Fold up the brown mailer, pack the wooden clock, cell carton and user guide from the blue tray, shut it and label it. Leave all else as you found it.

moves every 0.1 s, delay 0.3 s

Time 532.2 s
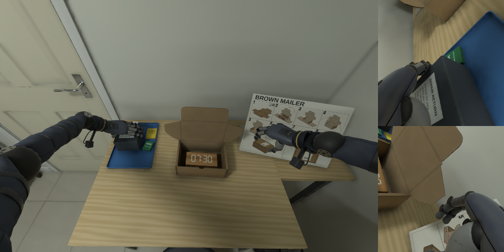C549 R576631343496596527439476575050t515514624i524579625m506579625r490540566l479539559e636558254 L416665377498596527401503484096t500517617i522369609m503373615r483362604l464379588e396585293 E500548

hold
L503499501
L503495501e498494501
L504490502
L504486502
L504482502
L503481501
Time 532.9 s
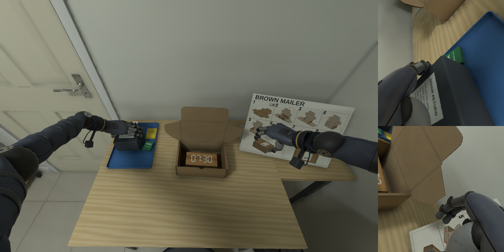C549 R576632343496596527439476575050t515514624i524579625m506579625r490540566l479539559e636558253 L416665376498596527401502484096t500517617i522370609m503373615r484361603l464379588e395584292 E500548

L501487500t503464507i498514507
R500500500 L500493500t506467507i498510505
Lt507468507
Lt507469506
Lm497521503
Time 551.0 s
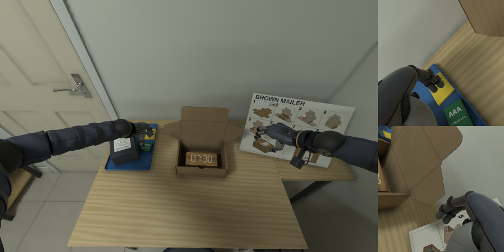C549 R576631343496596527439476575050t515514624i524579625m506579625r490540566l479539559e635557253 L445660370500600500478500402074t515498624i524409626m506409625r490460566l479461560e391577292 E500548

hold
L501502499
L501511499
L500522500
L500526500500501500500
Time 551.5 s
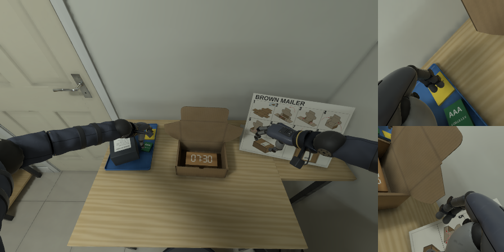C549 R576631343496596527439476575050t515514624i524579625m506579625r490540566l479539559e635558253 L445661370500600500478500402074t515498624i524409626m506409625r490460566l479461560e391578292 E500548

L500524500e509510502
L500519500
L500513500
L500507499
hold
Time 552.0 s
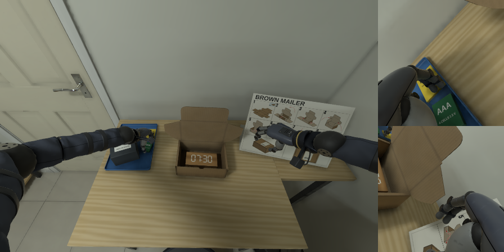C549 R576631343496596527439476575050t515514624i524579625m506579625r490540566l479539559e636558253 L445672370500600500477500403074t515498624i524409626m506409625r490460566l479461560e395583293 E500548

hold
hold
Lt500494500i501504499m500505500
hold
Lt500494500i500504500m500505500
Lt500494500i500507500m500505500
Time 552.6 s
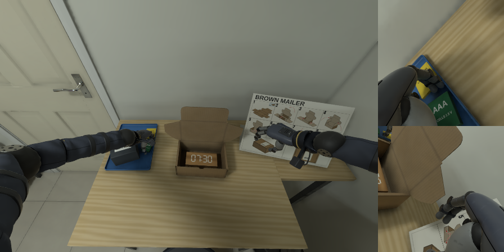C549 R576631343496596527439476575050t515514624i524579625m506579625r490540566l479539559e635558253 L445675370500600501478500403074t515498624i523409626m506409625r490460566l479461560e396585293 E500548

Lm500505500
Lt500495500m500505500
Lt500495500i500506500m500505500
Lt500495500
Lt500495500i500505500m500504500
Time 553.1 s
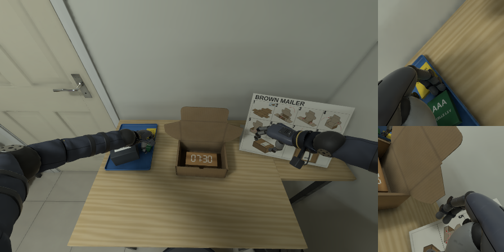C549 R576631343496596527439476575050t515514624i524579625m506579625r490540566l479539559e635558253 L445675370500600500478500403060t515491624i524417625m506415625r490460566l479461560e396585293 E500548

Lt500500501i500499500m500504500
Li500499500m500504500
Lt500494500i500502500m500501500r500500499
Lt501488499i499506500m500503500r500500497l500500498
Lt501483498i499508500m500505499l500500497
Lm500506499r500500497
Lt501484498i499508499m500508499r500500497l501500497
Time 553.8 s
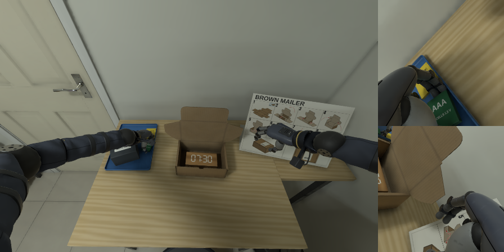C549 R576631343496596527439476575050t515514624i524579625m506579625r490540566l479539559e635558253 L445674370500600500478500403054t515489625i524420625m506421625r490460566l479461560e396585293 E500548

Lr500500497
Lr500500497l501499498
Lr500500497l500500498
L499495500
L499485499i500508499r500499497l500500498
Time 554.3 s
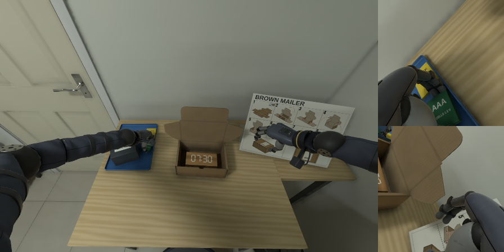C549 R576631343496596527439476575050t515514624i524579625m506579625r490540566l479539559e635558253 L445674370500600500477500403051t515487625i523421625m506421625r490460561l479461555e396585293 E500548

L499470498
L499457494
L500451489500499500500r499499499l500499499e479473493
L503453482500498500500e481476492
L509463473499497500500e483484489
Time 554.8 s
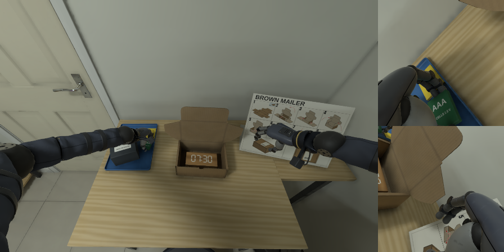C549 R576631343496596527439476575050t515514624i524579625m506579625r490540566l479539559e635558253 L445666369500600500478500403051t515487625i524421625m507421625r491459557l479460552e391579291 E500548

L516476463499495500500r500499499l500499499e487493489
L525487460499494500500e496502495
L534494464500494500500e507508504
L543498475500495500500e519512515
L549501488499497500500e530514523
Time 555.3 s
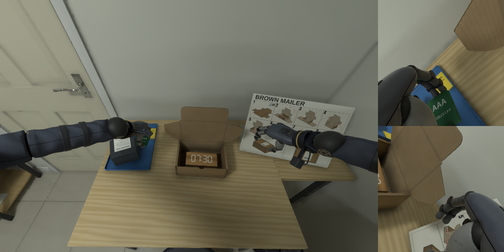C549 R576631343496596527439476575050t515514624i524579625m506579625r490540566l479539559e636558253 L450646356500600500484500401051t515487625i524421625m507421625r490458556l478459551e383572286 E500548

L552502497499498500500e537515526
L552502500e541513526
L552501501500499500500e543511524
L551500502e545510521
L552501501500499500500e547510518
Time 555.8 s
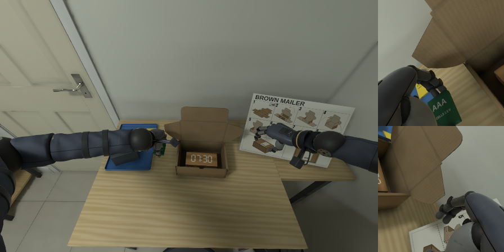C549 R576631343496596527439476575050t515514624i524579625m506579625r490540566l479539559e635558253 L474646347500600500491500400051t515487625i524421625m507421625r490458556l478459551e399579297 E500548

L552502501e548509516
L552502502501499500500e549508513
L551501502501499500500e550507509
L551501501500499500500e550505506
L551501501500499500500e551504503
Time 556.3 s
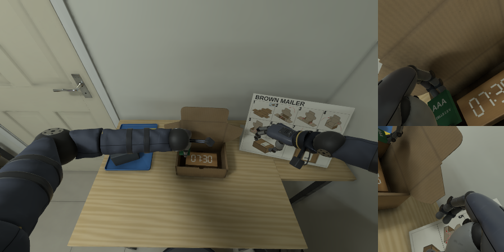C549 R576631343496596527439476575050t515514624i524579625m506579625r490540566l479539559e635558253 L502647348500600499492499400051t515487625i524421625m507421625r490458556l478459551e424584307 E500548

L540501501e540503500
L519500500e519501499
hold
L498499500
hold
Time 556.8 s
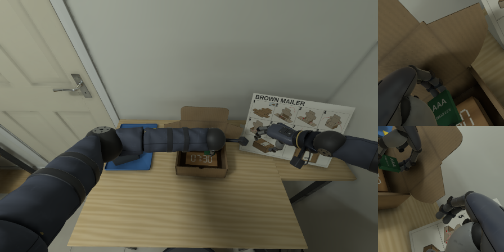C549 R576631343496596527439476575050t515514624i524579625m506579625r490540566l479539559e635557253 L526648348499600499494499400051t515487625i524421625m507421625r490458556l478459551e446586308 E500548

L500508500
L501523499
L501533499
L500532499
L499524499e504509495
